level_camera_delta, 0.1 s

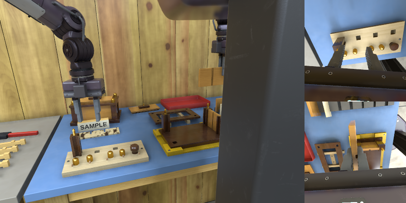R 273 119 749, 0 100 1, 26 1 -97, 9. L -209 217 564, 1 100 0, 100 -1 1, 46. Base. Camera 351, -1 29 96, 100 4 0

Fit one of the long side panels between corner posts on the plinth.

R446478482500500500491 L462504482499477500500 B500500500
